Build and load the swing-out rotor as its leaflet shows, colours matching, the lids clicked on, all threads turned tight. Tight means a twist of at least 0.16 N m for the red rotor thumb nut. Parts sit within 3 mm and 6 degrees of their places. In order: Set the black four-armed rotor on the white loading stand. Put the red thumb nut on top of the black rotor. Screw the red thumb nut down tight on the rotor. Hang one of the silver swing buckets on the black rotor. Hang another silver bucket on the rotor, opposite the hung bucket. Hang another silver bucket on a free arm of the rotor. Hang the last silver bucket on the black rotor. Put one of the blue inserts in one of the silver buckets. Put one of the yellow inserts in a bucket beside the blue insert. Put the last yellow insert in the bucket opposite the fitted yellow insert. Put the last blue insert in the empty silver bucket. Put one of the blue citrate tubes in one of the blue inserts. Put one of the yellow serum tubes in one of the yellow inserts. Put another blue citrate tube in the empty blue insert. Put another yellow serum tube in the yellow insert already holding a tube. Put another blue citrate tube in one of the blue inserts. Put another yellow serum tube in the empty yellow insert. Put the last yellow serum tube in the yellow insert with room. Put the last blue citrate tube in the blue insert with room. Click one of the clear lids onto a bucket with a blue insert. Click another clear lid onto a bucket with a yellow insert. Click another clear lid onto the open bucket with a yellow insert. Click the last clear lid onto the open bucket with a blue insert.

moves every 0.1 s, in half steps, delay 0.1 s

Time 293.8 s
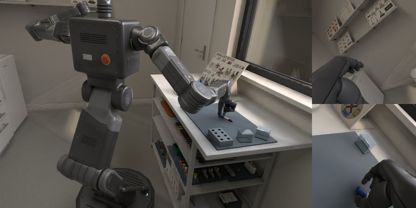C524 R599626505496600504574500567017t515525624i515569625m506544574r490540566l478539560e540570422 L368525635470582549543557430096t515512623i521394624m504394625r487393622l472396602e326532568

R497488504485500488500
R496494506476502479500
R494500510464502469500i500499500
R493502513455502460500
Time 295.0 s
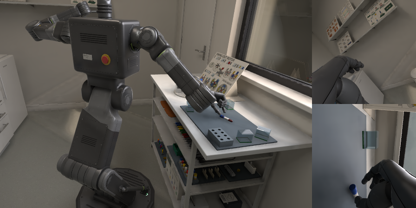C524 R598625506547568443577500564017t515524624i515569625m506544574r490540566l478539560e550578441 L368525635470582549543557430096t515512623i521394624m504394625r487393622l472396602e326532567

hold
hold
R501502502
R501504502500502500500
R501510502
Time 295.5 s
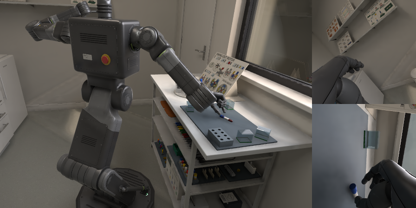C524 R598625506547567443577500564017t515524624i515569625m506544574r490540566l478539560e550579441 L368525635470582549543557430096t515512623i521394624m504394625r487393622l472396602e326532567

R501516502
R501520502
R499518503
R501514502
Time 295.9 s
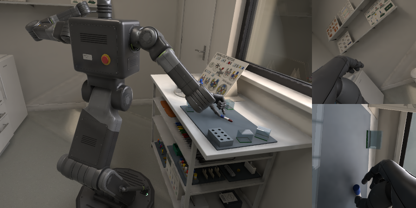C524 R598628506547567442578500563017t515524624i515569625m506544574r490540566l478539560e549580442 L368525635470582549543557430096t515512623i521394624m504394625r487393622l472396602e326532567

R500508500
hold
hold
hold
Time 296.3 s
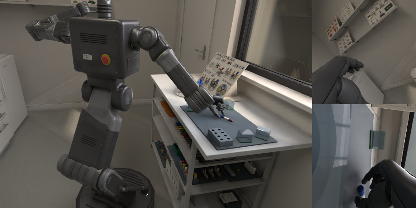C524 R598630506547567442578500563017t515524624i515569625m506544574r490540566l478539560e549581442 L368525635470582549543557430096t515512623i521394624m504394625r487393622l472396602e326532567

Rt500505500i500495500
hold
Ri500495500
Rt500504500i500495500
Rt500504500i500495500
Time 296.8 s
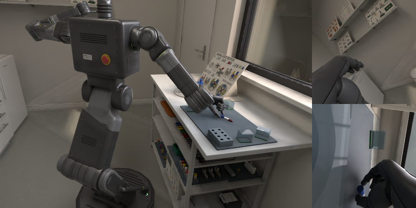C524 R598630506547567442578500563010t515529624i515564625m506544574r490540566l478539560e549581442 L368525635470582549543557430096t515512623i521394624m504394625r487393622l472396602e326532567

Rt500504500i501495500
Rt500504500i501495500
Rt500502499i500497499
Rt501508498i501492497m500500498r500501498l501501498
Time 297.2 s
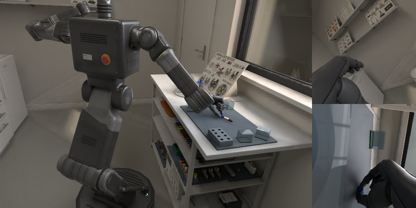C524 R598630506547567442578500563005t515532625i516560626m506544574r490540566l478539560e549581442 L368525635470582549543557430096t515512623i521394624m504394625r487393622l472396602e326532567

Rt501513496i502487495m500500497r500500497
Rt501514495i502487495m500500497r500500497l501501497
Rt501515495i502487495m500500497r500500497
R501500502m500500497r500500497l500500498
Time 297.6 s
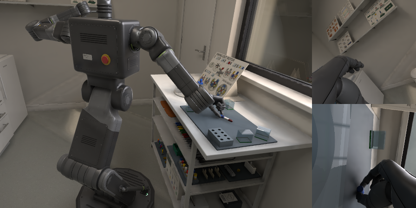C524 R598630506547567442578500563003t515533624i516559625m506544571r490540563l479540557e549581442 L368525635470582549543557430096t515512623i521394624m504394625r487393622l472396602e326532567

Rm500500497r500500497l500500498
Rm500500497r500500497l500500498
hold
R501496502t502514496m500500497r500501497l500501498
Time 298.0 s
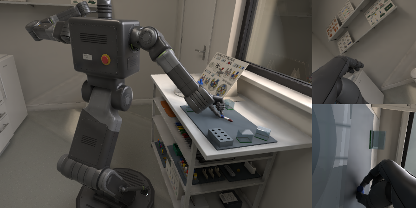C524 R598630506547567442578500563003t515533624i516559625m507544567r490540559l479540554e549581442 L368525635470582549543557430096t515512623i521394624m504394625r487393622l472396602e326532567

R501490502
R503480501m500500497l500501498
R502472499r499501499l500501498
R500466500
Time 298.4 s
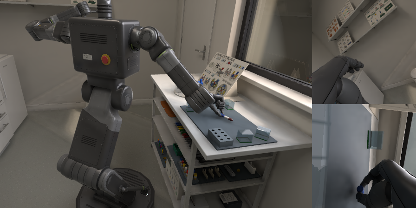C524 R598627506547567442578500563003t515533624i516559625m507544564r490541557l478541552e549579441 L368525635470582549543557430096t515512623i521394624m504394625r487393622l472396602e326532567

R499466503
R501474502m500501499r500501499
R501486502
hold
